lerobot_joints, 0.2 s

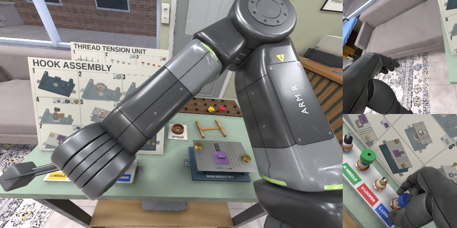R joints 137 15 -107 130 -97 82 -56, 374 -17 65, 0 0 -100, 99 -17 0, 21, tips 15 21 124, 16 71 126, 6 44 74, -10 40 66, -22 39 60. L joints 132 68 -67 100 92 -109 32, 419 369 312, 0 0 -100, -100 0 0, 96, tips 15 12 123, 21 -106 124, 4 -106 125, -13 -107 122, -28 -104 102. Torso joints 184. Base. Head -29 32. Camera 153 -41 415, 65 -41 -64, -48 -87 8
{"right_j1.pos": 137.0, "right_j2.pos": 14.5, "right_j3.pos": -106.9, "right_j4.pos": 129.9, "right_j5.pos": -97.2, "right_j6.pos": 81.9, "right_j7.pos": -56.3, "right_grip.pos": 22, "right_thumb_x.pos": 15.3, "right_thumb_y.pos": 21.1, "right_thumb_z.pos": 124.2, "right_index_x.pos": 15.9, "right_index_y.pos": 71.5, "right_index_z.pos": 125.5, "right_middle_x.pos": 6.2, "right_middle_y.pos": 43.6, "right_middle_z.pos": 74.4, "right_ring_x.pos": -9.8, "right_ring_y.pos": 40.1, "right_ring_z.pos": 66.1, "right_little_x.pos": -21.5, "right_little_y.pos": 38.8, "right_little_z.pos": 59.6, "left_j1.pos": 131.8, "left_j2.pos": 67.5, "left_j3.pos": -66.9, "left_j4.pos": 100.1, "left_j5.pos": 91.6, "left_j6.pos": -109.2, "left_j7.pos": 32.5, "left_grip.pos": 100, "left_thumb_x.pos": 15.1, "left_thumb_y.pos": 12.0, "left_thumb_z.pos": 123.1, "left_index_x.pos": 21.1, "left_index_y.pos": -105.7, "left_index_z.pos": 124.2, "left_middle_x.pos": 4.0, "left_middle_y.pos": -106.2, "left_middle_z.pos": 125.3, "left_ring_x.pos": -12.5, "left_ring_y.pos": -106.9, "left_ring_z.pos": 121.5, "left_little_x.pos": -28.1, "left_little_y.pos": -104.4, "left_little_z.pos": 102.2, "t1.pos": 183.7, "forward.pos": 0.0, "left.pos": 0.0, "turn_left.pos": 0.0, "pan.pos": -28.9, "tilt.pos": 32.1}

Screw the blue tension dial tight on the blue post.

{"right_j1.pos": 136.9, "right_j2.pos": 17.7, "right_j3.pos": -107.9, "right_j4.pos": 131.0, "right_j5.pos": -98.4, "right_j6.pos": 81.5, "right_j7.pos": -58.2, "right_grip.pos": 23, "right_thumb_x.pos": 15.9, "right_thumb_y.pos": 21.9, "right_thumb_z.pos": 124.3, "right_index_x.pos": 15.6, "right_index_y.pos": 72.0, "right_index_z.pos": 125.6, "right_middle_x.pos": 6.2, "right_middle_y.pos": 43.7, "right_middle_z.pos": 74.3, "right_ring_x.pos": -9.8, "right_ring_y.pos": 40.2, "right_ring_z.pos": 65.9, "right_little_x.pos": -21.1, "right_little_y.pos": 39.3, "right_little_z.pos": 59.2, "left_j1.pos": 131.8, "left_j2.pos": 67.6, "left_j3.pos": -66.9, "left_j4.pos": 100.1, "left_j5.pos": 91.6, "left_j6.pos": -109.1, "left_j7.pos": 32.4, "left_grip.pos": 100, "left_thumb_x.pos": 15.1, "left_thumb_y.pos": 12.0, "left_thumb_z.pos": 123.1, "left_index_x.pos": 21.1, "left_index_y.pos": -105.7, "left_index_z.pos": 124.2, "left_middle_x.pos": 4.0, "left_middle_y.pos": -106.2, "left_middle_z.pos": 125.3, "left_ring_x.pos": -12.5, "left_ring_y.pos": -106.9, "left_ring_z.pos": 121.5, "left_little_x.pos": -28.1, "left_little_y.pos": -104.4, "left_little_z.pos": 102.2, "t1.pos": 183.8, "forward.pos": 0.0, "left.pos": -0.1, "turn_left.pos": 0.0, "pan.pos": -28.9, "tilt.pos": 32.1}
